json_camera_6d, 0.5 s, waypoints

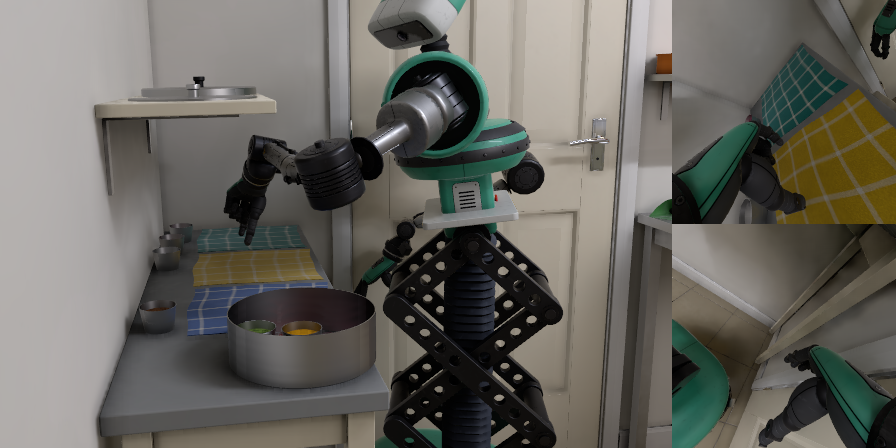R 120 222 1869, 19 96 21, -98 19 2, 96, tips 15 -12 123, 21 106 124, 4 106 125, -13 107 122, -28 104 102. L -198 23 1516, -24 96 12, 27 19 -94, 54, tips 15 0 125, 15 -94 125, 6 -44 74, -10 -40 66, -22 -39 59. Base. Camera 1211, -2 -98 -21
{"right": {"position": [0.120, 0.222, 1.869], "rotation": [0.021, 0.215, -0.976, -0.982, 0.186, 0.019], "gripper": 0.096, "thumb": [0.015, -0.012, 0.123], "index": [0.021, 0.106, 0.124], "middle": [0.004, 0.106, 0.125], "ring": [-0.013, 0.107, 0.122], "little": [-0.028, 0.104, 0.102]}, "left": {"position": [-0.198, 0.023, 1.516], "rotation": [0.932, 0.192, 0.307, 0.272, 0.186, -0.944], "gripper": 0.054, "thumb": [0.015, 0.000, 0.125], "index": [0.015, -0.094, 0.125], "middle": [0.006, -0.044, 0.074], "ring": [-0.010, -0.040, 0.066], "little": [-0.022, -0.039, 0.059]}, "base": [0.000, 0.000, 0.000]}

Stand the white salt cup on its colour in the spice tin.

{"right": {"position": [0.120, 0.223, 1.869], "rotation": [0.021, 0.215, -0.976, -0.982, 0.186, 0.019], "gripper": 0.096, "thumb": [0.015, -0.012, 0.123], "index": [0.021, 0.106, 0.124], "middle": [0.004, 0.106, 0.125], "ring": [-0.013, 0.107, 0.122], "little": [-0.028, 0.104, 0.102]}, "left": {"position": [-0.318, 0.060, 1.472], "rotation": [0.958, 0.209, 0.197, 0.158, 0.192, -0.969], "gripper": 0.055, "thumb": [0.015, 0.001, 0.124], "index": [0.015, -0.094, 0.125], "middle": [0.006, -0.044, 0.074], "ring": [-0.010, -0.040, 0.065], "little": [-0.021, -0.039, 0.058]}, "base": [0.000, 0.000, 0.000]}
